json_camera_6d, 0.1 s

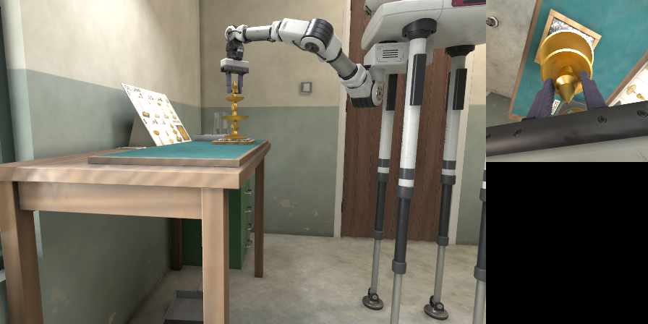R -36 -301 1197, -1 99 12, -87 5 -48, 39. Base. Camera 894, 0 -99 -12
{"arm": {"position": [-0.036, -0.301, 1.197], "rotation": [0.484, 0.113, -0.868, -0.875, 0.046, -0.482], "gripper": 0.039}, "base": [0.000, 0.000, 0.000]}

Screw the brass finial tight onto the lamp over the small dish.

{"arm": {"position": [-0.036, -0.301, 1.197], "rotation": [0.482, 0.113, -0.869, -0.876, 0.045, -0.480], "gripper": 0.020}, "base": [0.000, 0.000, 0.000]}
